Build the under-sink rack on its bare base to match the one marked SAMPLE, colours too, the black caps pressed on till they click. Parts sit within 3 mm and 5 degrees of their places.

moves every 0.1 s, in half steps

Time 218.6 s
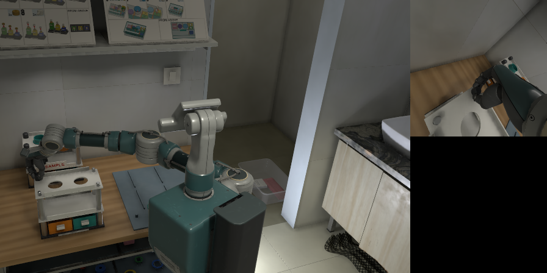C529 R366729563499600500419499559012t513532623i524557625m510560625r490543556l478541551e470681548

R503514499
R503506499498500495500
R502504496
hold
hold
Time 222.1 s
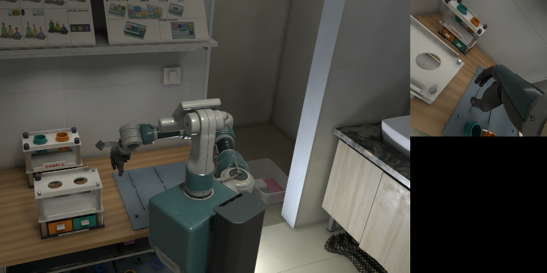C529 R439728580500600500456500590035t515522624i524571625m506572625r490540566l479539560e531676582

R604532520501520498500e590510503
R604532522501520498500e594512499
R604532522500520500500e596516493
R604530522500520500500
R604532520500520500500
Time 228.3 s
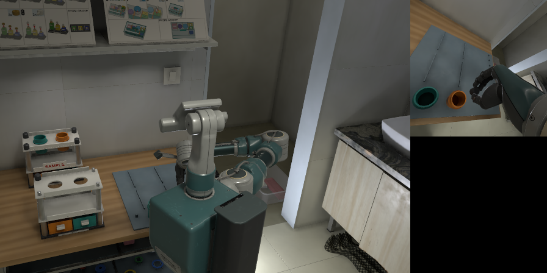C529 R493742588500600500497500600014t515530624i524560625m506558625r490541557l478541551e579686572

R401466456500488500500r500502499
R401466456500488500500
R400466455500488500500
R402466454500488500500
R402466454499488502500
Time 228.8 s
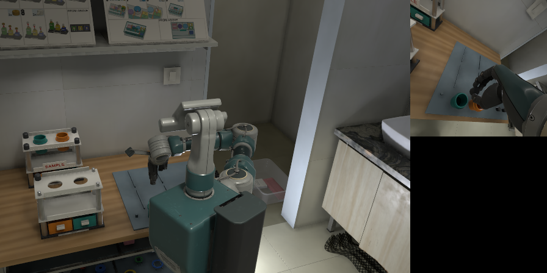C529 R468734577500600500486500599014t515530624i524560625m506558625r490543556l478541551e551686582

R401466456499488502500
R401466456500488500500
R402466454500486500500
R402466454502488501500
R401466456502488501500
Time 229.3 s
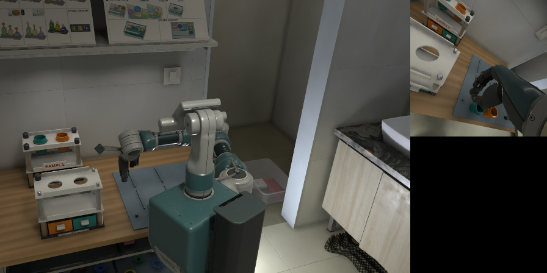C529 R442725567500600500475500597014t515530624i524560625m506558625r490543556l478541551e524683581

R401466456500488500500e410404471
R401466456499488502500
R403460457501488503500
R402468454499486502500
R401466458499488502500
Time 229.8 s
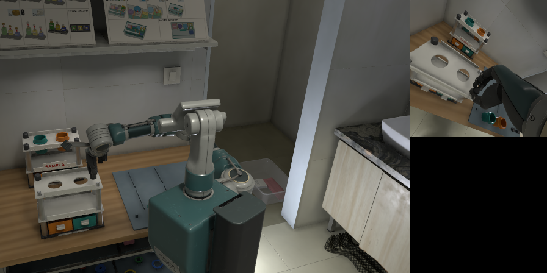C529 R416717556500600499464501593014t515530624i524560625m506558625r490543556l478541551e501669573

R401466456499488502500e418480448
R402466454502488501500
R404464455502488501500
R401466456501488503500
R403470457501488503500
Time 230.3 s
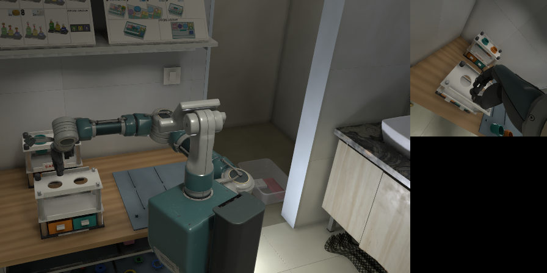C529 R391708545500600499455501589014t515530624i524560625m506558625r490543556l478541551e481666557

R411490460501488503500
R422512465501490503500
R448542478t502510497i498494498m500496499e462522458
R476560490502498501500
R494558498
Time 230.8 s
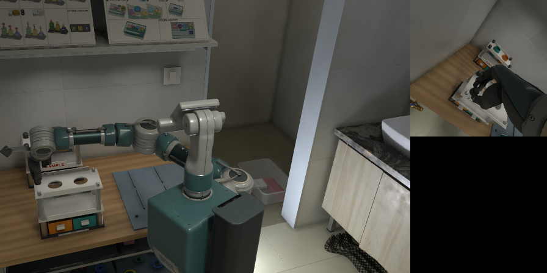C529 R376716539501600500450500586014t516530624i524560625m506558625r490543556l478541551e469669544

R500544500t501509498i499495498
R503522499t501507498m500497499
hold
R503500499
Ri499496499m500498499
hold
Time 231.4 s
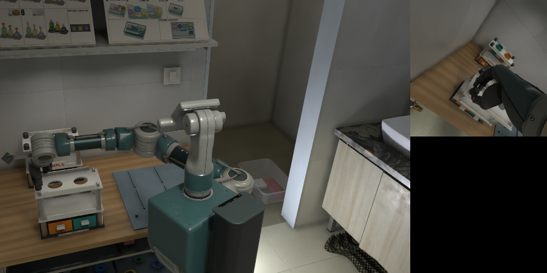C529 R376720539500600500450500586015t516529624i524560625m506558625r490543556l478541551e469672545

hold
hold
R503500497
Rt500507499m500497499
hold
hold
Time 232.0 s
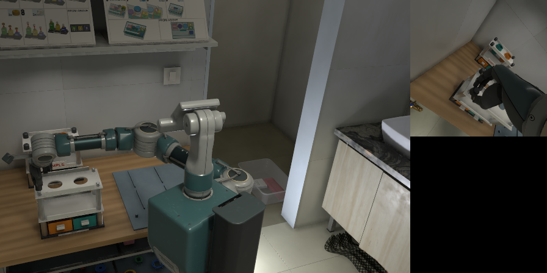C529 R376720539500600500450500586015t516530624i523561625m506559626r490543556l478541551e469673545

hold
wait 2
R498506504
R497512507503500499500
R498516506
R500512500
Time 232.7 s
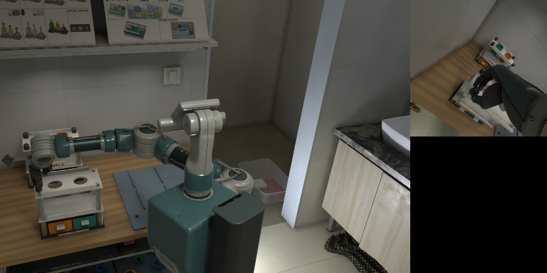C529 R376722541501600501450500586015t516530624i523561625m506559626r490543556l478541551e468674544

R503512499502500501500
R503512499t499507498
R503514499
R501514498
R501514498
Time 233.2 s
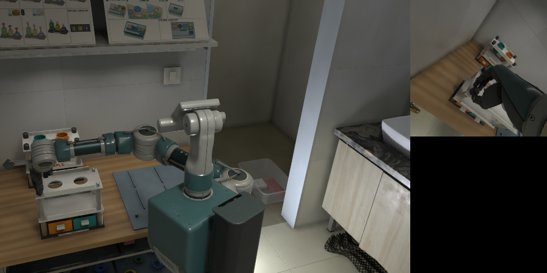C529 R376726541500600502450499586015t515530624i523561625m506559626r490543556l478541551e468676545

R501512498
hold
hold
Rt501512497i499493498m500495498r500500501
R503504499t502524491i498488495m500489495r500499502l501500501
Rt504535484i497481492m499483491
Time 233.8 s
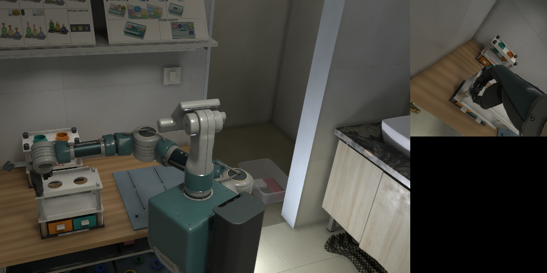C529 R376727541500600502450499586014t515530624i523560625m507558625r490543557l478541552e468677545

R503506499t504536483r500500499
R503512499l500500499
R503518499i497481492
R504524500m498483491e499522502
R504530500e500530504
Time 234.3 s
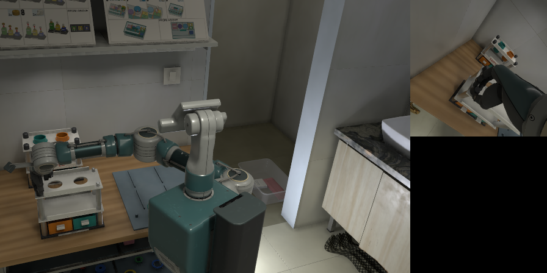C529 R376728541500600502450498586011t514533623i525560625m506558625r490542556l478541551e468678545

hold
R503516499t506532485i495481492r500501500
R503506499
R502498501
R502496501
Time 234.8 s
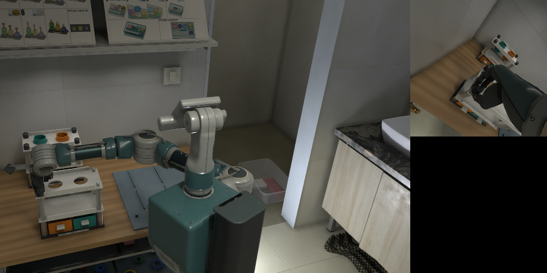C529 R376729541500600502449498586010t514533623i523560625m503556624r490543556l478541551e468680545

hold
hold
hold
Ri497479491
hold
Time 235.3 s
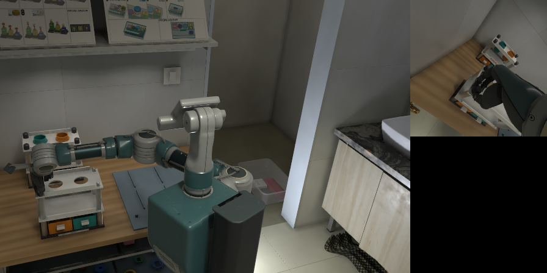C529 R376729541500600502449499586009t514534623i524560625m503556624r490543556l478541551e468679546

Rt503517494i497490496m502492496
Rt499500500i497501500m500501500
Rt499499500i498502500m499502500
Rt500499500i499502500m499502500
Rt500499499i499502500m499502500
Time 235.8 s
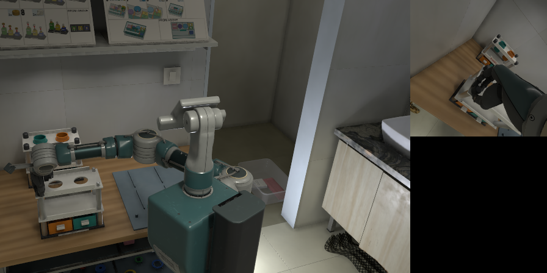C529 R376729541500600502450499586014t514531623i524562625m503558624r490543556l478541551e468679546

Rt500498499i499502500m500503500
Rt500492500i499509500m500510500r500498503l500500502
Rt501490501i500510500m502511501r500499503l500499503
Rt501494501i500506500m502509501r500498507l501498506
Rt501498501m503504501
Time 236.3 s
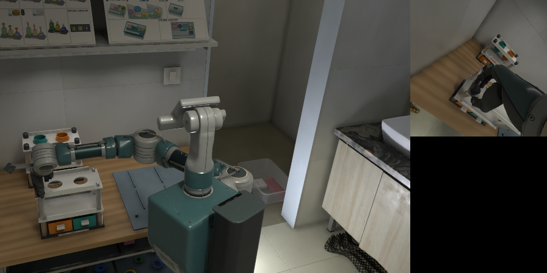C529 R376729541500600502450499586034t514522624i523572625m504570625r490542560l478540555e468679546

R501488498r500500504l500500503
R501466498r500500502l500500502
R497456503r500500502l500500502
R489464515
R484484522r500499501
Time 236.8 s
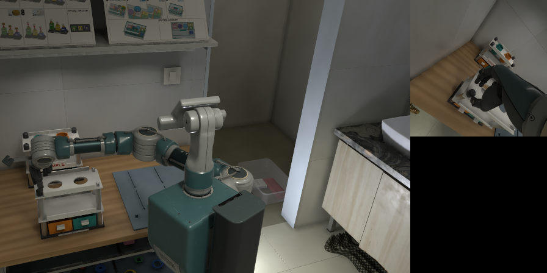C529 R375722542500600502450499586035t515522624i523572625m506571626r490541565l479539559e468676545

R485502520
R491512511
R497510503
hold
R502502496
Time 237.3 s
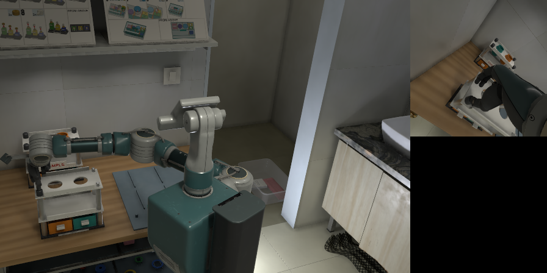C529 R372724545501600502450499586035t515522624i523572625m506571626r490540566l479539559e467677543

hold
R503504499
hold
R503506499t500501500
R503510499
R503514499
R504520502
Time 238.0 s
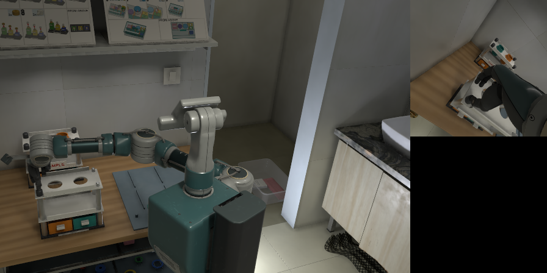C529 R373724545500600501449499586034t515523624i523572625m506571626r490540566l479539559e467678543

R504528502t500500501
R504530502
hold
Rt498499501
Rt498498501
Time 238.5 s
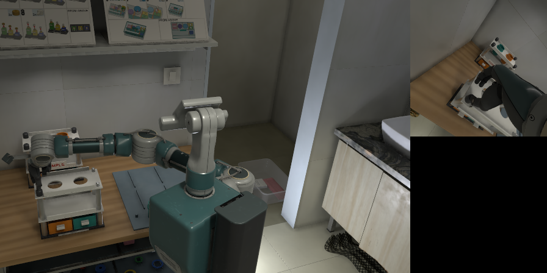C529 R373724545500600500449500586033t516524624i523572625m506571626r490540566l479539559e467678543

Rt497498501
R502516501
R502492501t497498501
R504456502e503466499
R511414500e507450503
R537408505502504501500t501500500e523452523
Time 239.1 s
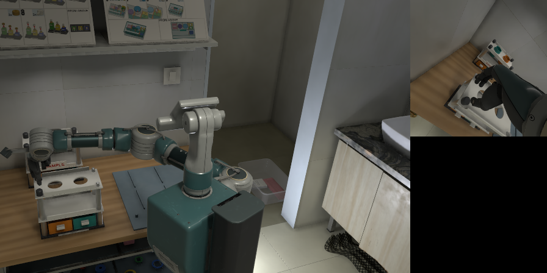C529 R373716546501600501450499586035t514521625i523572625m506571626r490540566l479539559e468673544

R573446518500508500500t501501499e544474556
R595492532500512500500e563496577
R604518537500514500500e572512581
R604534536500514500500e575520575
R605538534498514499500e574518566
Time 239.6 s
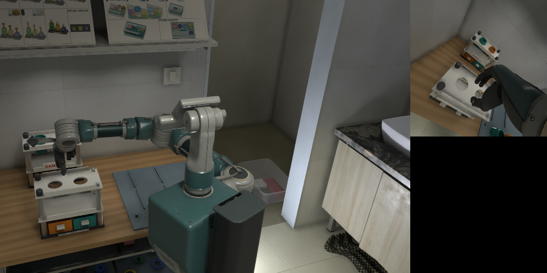C529 R396712553499600502458498591034t515523624i523572625m506571626r490540566l479539559e483671562

R604538531499514497500
R604538531499514497500
R603538533499514497500
R603538533499514497500
R603538533500514500500e587518537
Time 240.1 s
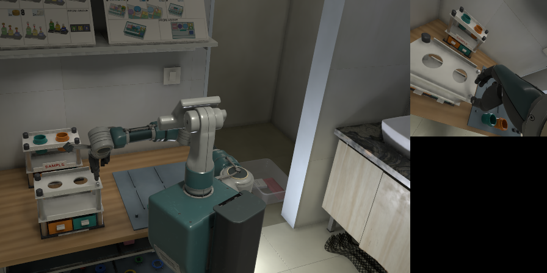C529 R422722562500600501470499595034t515522624i523572625m506571626r490540566l479539559e504677575

R601538532500514500500
R601536532498514499500
R601534532499514497500
R603538533499514497500
R603536533501514498500e601512513
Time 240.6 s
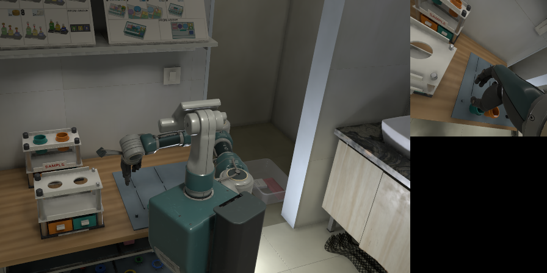C529 R449731571500600501482499598034t515522624i523572625m506571626r490540566l479539559e528682582

R602536530500512500500
R602534530500512500500
R602538530498514499500
R601536532501514498500
R601536532501514498500e608504476
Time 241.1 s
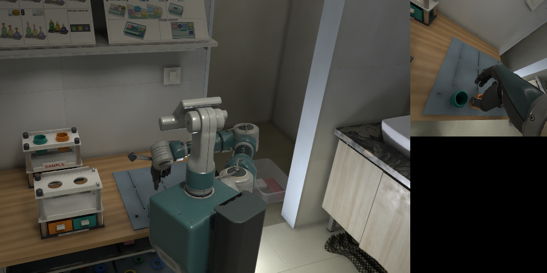C529 R476741580500600500493500600034t515522624i523572625m506571626r490540566l479539559e556686581

R601534532500514500500
R601534532500514500500
R601536532500512500500
R601536532500512500500
R601534532500514500500
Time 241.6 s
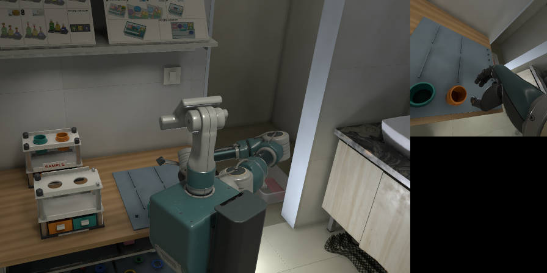C529 R502750589500600500505500600034t515522624i523572625m506571626r490540566l479539559e582686570

R601534532500514500500
R601534532500514500500
R598538531500514500500
R587542526500512500500
R563542520500508500500
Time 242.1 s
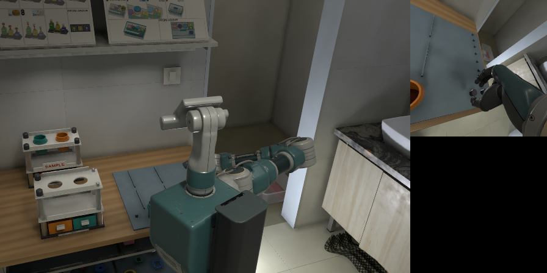C529 R528760597500600499517501599034t515522624i523572625m506571626r490540566l479539559e600682556

R531540509
R508528501
R499514497
hold
hold
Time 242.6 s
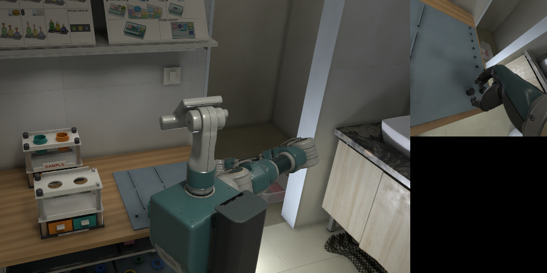C529 R532766599500600499518501598034t515522624i523572625m506571626r490540566l479539559e600682556

hold
hold
hold
R497498497
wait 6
R498512499e500514500
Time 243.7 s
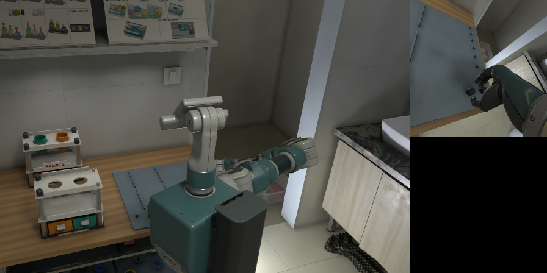C529 R531766598500600499518501598034t515522624i523572625m506571626r490540566l479539559e600682556

R496524498
R499530497
R499526497
R499518497
R499506497
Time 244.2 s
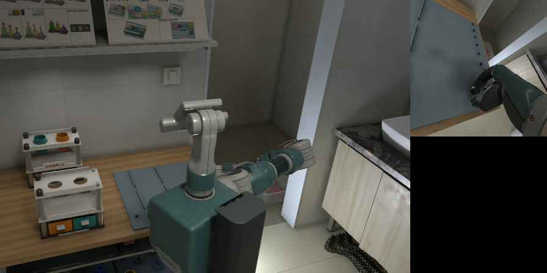C529 R531773599500600499518501598034t515522624i523572625m506571626r490540566l479539559e598685558

hold
hold
Rt500504500i501495500m500494499
hold
Rt500504500i500495500m500495500
Rt500503500i500495500m500496500
